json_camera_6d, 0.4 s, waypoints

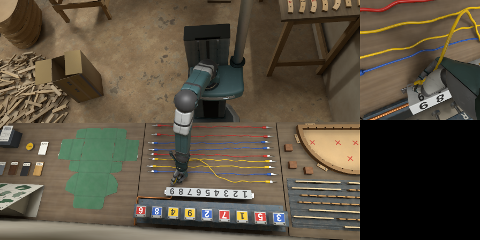R -34 366 1327, -59 76 29, 69 29 66, 2, tips 14 34 124, 16 58 125, 7 45 62. Base. Camera 1388, -14 -37 -92
{"arm": {"position": [-0.034, 0.366, 1.327], "rotation": [-0.416, -0.587, 0.695, 0.695, 0.288, 0.659], "gripper": 0.002, "thumb": [0.014, 0.034, 0.124], "index": [0.016, 0.058, 0.125], "middle": [0.007, 0.045, 0.062]}, "base": [0.000, 0.000, 0.000]}

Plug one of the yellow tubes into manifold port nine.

{"arm": {"position": [-0.039, 0.343, 1.325], "rotation": [-0.348, -0.595, 0.724, 0.711, 0.336, 0.618], "gripper": 0.000, "thumb": [0.016, 0.048, 0.120], "index": [0.018, 0.044, 0.121], "middle": [0.007, 0.045, 0.062]}, "base": [0.000, 0.000, 0.000]}
